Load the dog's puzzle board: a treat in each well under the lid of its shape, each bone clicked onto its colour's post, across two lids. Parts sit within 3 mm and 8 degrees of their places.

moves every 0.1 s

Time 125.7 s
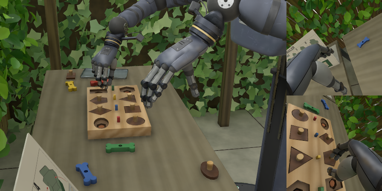C524 R470625567495600496462494408028t515526624i524568625m507568625r490540565l478540558e520563659 L517580434500600500595500532096t515512623i521394624m504394625r487393622l472396602e617548422

R533500541500483499500l501500501
R533501542500483499500l501499501
R533501542500483500500
R533500541500483500500
R534500541500483499500
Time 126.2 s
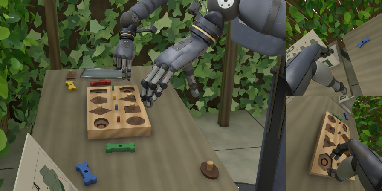C524 R488625589496600495492494400028t515526624i524569625m507568625r490540566l479539560e535553675 L517580434500600500595500532096t515512623i521394624m504394625r487393622l472396602e617548422

R533501542500483499500
R533501542500483499500
R533501542500484499500
R533502541501484500500
R531504539501483500500e519484508
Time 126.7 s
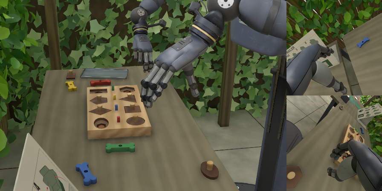C524 R507626611498600494522495403028t515526624i524569625m507568625r490540566l479539560e549539683 L517580434500600500595500532096t515512623i521394624m504394625r487393622l472396602e617548422

R528505536500483499500
R523506531500483499500
R519509525501483500500
R513510517500486500500
R507509509500490500500
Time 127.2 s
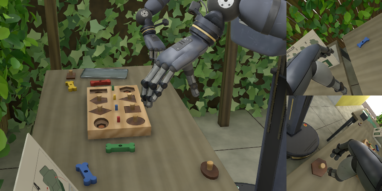C524 R519629626500600494551495414028t515526624i524569625m507568625r490540566l479539560e554535685 L517580434500600500595500532096t515512623i521394624m504394625r487393622l472396602e617548422

R503507504501494500500
hold
hold
hold
R500509500
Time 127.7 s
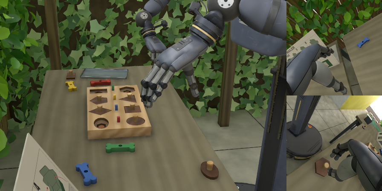C524 R520631627500600494555495417028t515526624i524569625m507568625r490540566l479539560e553536685 L517580434500600500595500532096t515512623i521394624m504394625r487393622l472396602e617548422

R500518500t500502500i500497500m500497500
R500520500i500499500m500498499
R500516500t501506499i499498500m500496499r500500498l500500498
R501511500t500503500i500496500m500495500r500500501l500501500
R501507500t500502501m500496501r500500501l500500501
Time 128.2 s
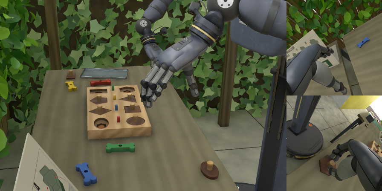C524 R520640627500600494555495417020t516530623i523566625m507564625r490540565l479539559e549540684 L517580434500600500595500532096t515512623i521394624m504394625r487393622l472396602e617548422

R500504500t499501501i500496500m500496501l500500501
Rt500502500i500496500m500495500
Rt500504500i500496500m500495500
Rt500504500i500496500m500494500
Ri500496500m500495500
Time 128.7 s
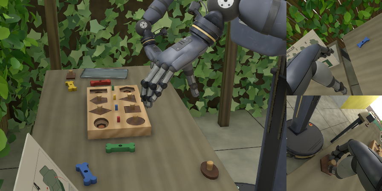C524 R520641627500600494555495417011t515533624i524559625m507557626r490540566l479539560e549541683 L517580434500600500595500532096t515512623i521394624m504394625r487393622l472396602e617548422

Rt500499500i500496500m500499499
R500499500i500495500
R500493499t500504499i500499500m499497499
R499485498500502500500t501510498i499499499m499495499r500500498l500500499
R496477494500507500500i499500499r500500497l501500497
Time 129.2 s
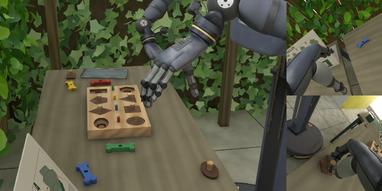C524 R520638627500600494554495416008t515533624i524557626m506555625r490540566l479539559e550539684 L517580434500600500595500532096t515512623i521394624m504394625r487393622l472396602e617548422

R491473488500513500500i499497499
R485475478500516500500t500507498i499495498m500496498r500500497
R479479470500518499500r500500497l500500498
R475485465499518500500t500507498l500500498
R473490463499518500500r500500497l500500498
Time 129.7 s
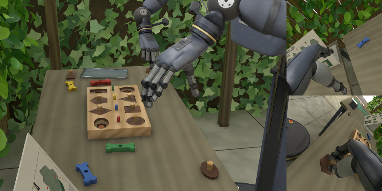C524 R510626614499600495527495404007t515535624i524558625m506554625r490540561l479539556e551538684 L517580434500600500595500532096t515512623i521394624m504394625r487393622l472396602e617548422

R473494462500519500500t500508497m500496498r500500497l501501498
R474497462500519500500t500509497l501501498
R474499463500519500500t500510497i499495498m500495498r500501497l500501498
R474500464500519500500i499494498l500501498
R477501467500518501500r499501498
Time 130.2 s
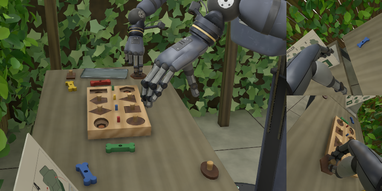C524 R496624594497600496493495400006t515535624i524558625m506554625r491541557l479541552e540548679 L517580434500600500595500532096t515512623i521394624m504394625r487393622l472396602e617548422

R480502471500518501500r499501499l500501499
R484503477500519500500
R488504482500519500500
R492505488500515500500m500495497r500502499
R495505493500510500500
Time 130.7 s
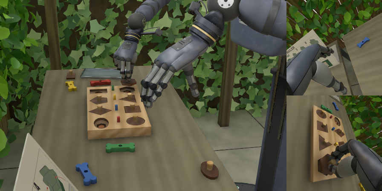C524 R487626583496600497462495408006t515535624i524557625m506554625r490542556l478542551e533555674 L517580434500600500595500532096t515512623i521394624m504394625r487393622l472396602e617548422

R498504497500505501500
hold
hold
R500499501500500500500
hold
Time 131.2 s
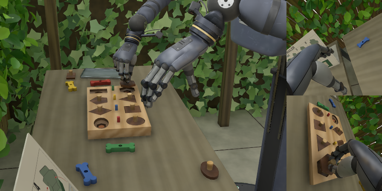C524 R487627582495600497457495410006t515535624i524557625m507554625r490543556l478542551e533556673 L517580434500600500595500532096t515512623i521394624m504394625r487393622l472396602e617548422

R500500500
R500503501500502500500
R500507501500504500500
R500509501499505499500
R499509501499504499500
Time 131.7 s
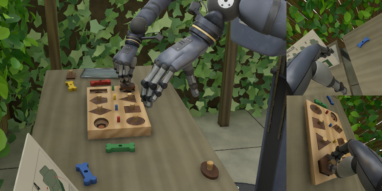C524 R486630582496600496452495412006t515535624i524557625m507554625r490543556l478542551e533557673 L517580434500600500595500532096t515512623i521394624m504394625r487393622l472396602e617548422

R499508501500502500500
R500507500
R500506500
R500506501
R500506501e498499499
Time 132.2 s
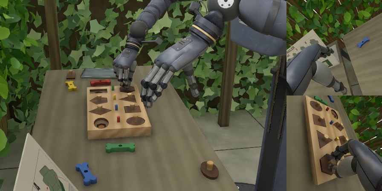C524 R486633582495600497452495413006t515535624i524557625m507554625r490543556l478542551e533559672 L517580434500600500595500532096t515512623i521394624m504394625r487393622l472396602e617548422

R500505500
R500503500
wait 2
Rt500508498i499496499m499495498
R500500500t500503499i500498499m500498499
Rt500499500i500501500m500501500
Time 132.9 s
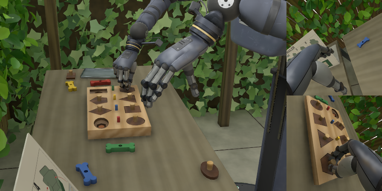C524 R486635582495600497452495413007t515534624i524558625m506554625r490543556l478542551e532559672 L517580434500600500595500532096t515512623i521394624m504394625r487393622l472396602e617548422

Rt500498500i500502500m500502500
Rt500497500i500503500m500504500
Rt500497500i500503500
hold
Rt500499500m500505500r500499502l500499503
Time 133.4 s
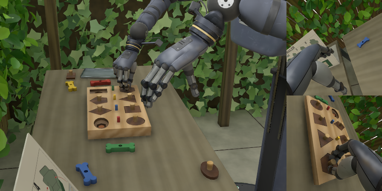C524 R486635582495600497452495413015t515530624i524562625m507558625r490543556l478542551e532559672 L517580434500600500595500532096t515512623i521394624m504394625r487393622l472396602e617548422

R500499500r500498506
R500492500i500501500r500498504l501498506
R499483501500501500500t500498500i499504500m500504500r500497504l501499504
R489479509500505500500t500495500i499506500m500506500r500498504l500500503
R477479519500510500500l500500502
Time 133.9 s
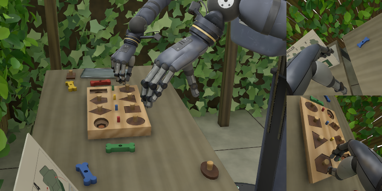C524 R483628585495600497447495415024t515527624i523566625m507566625r490539563l478540557e533556673 L517580434500600500595500532096t515512623i521394624m504394625r487393622l472396602e617548422

R467486528500515500500i500503500l500500502
R460494533500518500500r500501502
R457499535500519500500
R457500536500519500500l500499501
R458500536501519500500
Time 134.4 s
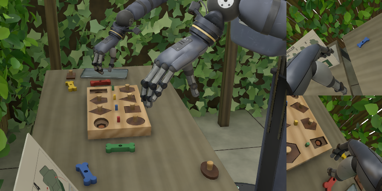C524 R461625604495600498422495438028t515526624i523568625m507568625r490540566l478539560e535553675 L517580434500600500595500532096t515512623i521394624m504394625r487393622l472396602e617548422

R458500535501519501500
R457500535500519501500
R457500535500519501500
R458501535501520500500
R458502535501520500500e486506487
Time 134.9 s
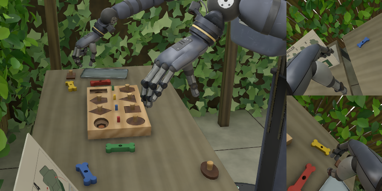C524 R438626623495600501405496470028t515525624i523568625m507568625r490540566l478539560e531557672 L517580434500600500595500532096t515512623i521394624m504394625r487393622l472396602e617548422

R460503533501519500500
R463505530501519501500
R470508524501519501500
R477509519501519501500
R485509512501515501500
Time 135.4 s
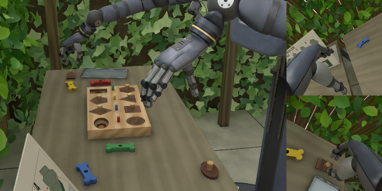C524 R423629637496600503400496502028t515525624i523568625m507568625r490540566l478539560e523562663 L517580434500600500595500532096t515512623i521394624m504394625r487393622l472396602e617548422

R492509506500510501500
R497506502500505500500
hold
hold
hold
R500508500
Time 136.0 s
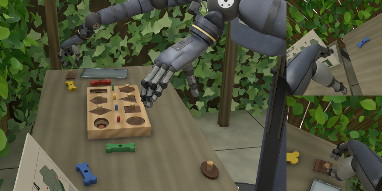C524 R421631638496600503401495511028t515525624i523568625m507568625r490540566l478539560e521564660 L517580434500600500595500532096t515512623i521394624m504394625r487393622l472396602e617548422

R500517500t500503500i500497500m500497500
R500520500t500504500i500499500m500499500l501500499
R500517500t500503500i500498500m500498500l501500500
R500512500t500504500i500496500m500496500
R500507501t500504500
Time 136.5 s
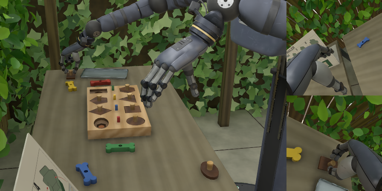C524 R421639638496600503401495511023t515529624i523566625m507566625r490540566l479539560e520567657 L517580434500600500595500532096t515512623i521394624m504394625r487393622l472396602e617548422

Ri500496500m500496500
Rt500504500i500496500m500496500
Rt500504500i500496500m500496500
Rt500504500i500495500m500496500
Rt500504500i500495500m500495500
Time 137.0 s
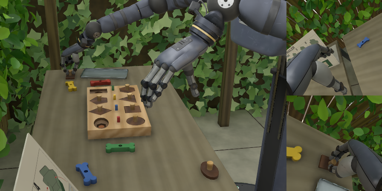C524 R421641639496600503401495511010t515534625i524559625m507559625r490540566l479539560e520568657 L517580434500600500595500532096t515512623i521394624m504394625r487393622l472396602e617548422

Rt500501500i500499500m500499500
R500499500t500505498i500499499m500499499l500500499
R501494499t501510497i499497499m499497498r500500498l500500498
R501486499500497500500t501512496i499495498m499495497r500500497l501500497
R503480496500492500500
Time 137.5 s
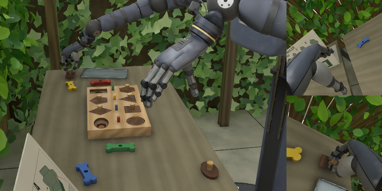C524 R421638638496600503401495509007t516537624i524558626m506559625r490540564l479539558e520566658 L517580434500600500595500532096t515512623i521394624m504394625r487393622l472396602e617548422

R505477492500487500500i499494498m500494498r500500497l501500497
R510478485500483500500r500500497
R514480479500481500500l500500497
R517484474500481500500r500500497
R519487471500482500500
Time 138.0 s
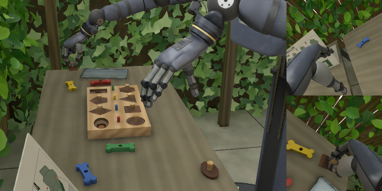C524 R427627629494600502402495479006t516537624i524558625m506558625r491540560l479539554e524561665 L517580434500600500595500532096t515512623i521394624m504394625r487393622l472396602e617548422

R520492470499482500500r500501497l500501498e505493507
R520495470499481500500e503493505
R520496469500481499500
R520497469500482499500
R520499469499482500500r499501499l500501499
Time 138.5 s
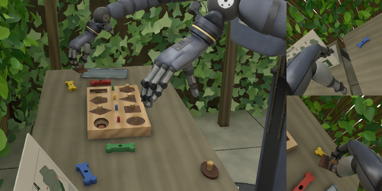C524 R437624612494600500415495447006t516537624i524558625m506558625r491541557l479540552e526559667 L517580434500600500595500532096t515512623i521394624m504394625r487393622l472396602e617548422

R521500469499481500500
R521500469500481500500
R520500469500482500500t500509497r500502499l500501499
R520500469500482499500
R520500469500481499500
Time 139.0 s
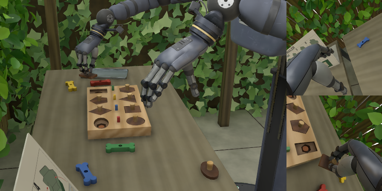C524 R448624595495600498439495421006t516537624i524558625m506558625r490543556l478542551e524561665 L517580434500600500595500532096t515512623i521394624m504394625r487393622l472396602e617548422

R517501472500481500500
R516502475499482500500
R514502479499482500500
R512502482500481500500
R510503485500482500500e491504488
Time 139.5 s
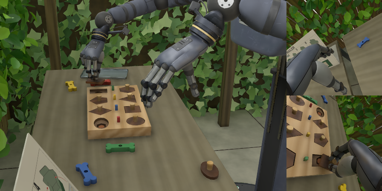C524 R456625582495600496470495405006t516537624i524557625m506558625r490543556l478542551e521565660 L517580434500600500595500532096t515512623i521394624m504394625r487393622l472396602e617548422

R508504488500483499500
R505504492500486500500
R503504496500491500500
R501502499500496500500
R500500500
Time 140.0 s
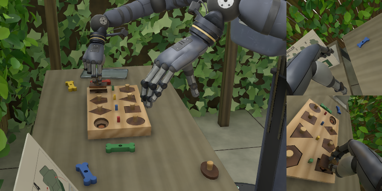C524 R459627578496600495491495400006t516537624i524557625m506558625r490543556l478542551e518566655 L517580434500600500595500532096t515512623i521394624m504394625r487393622l472396602e617548422

hold
hold
R500504501500496500500
R500508502499492501500
R500509502499492501500
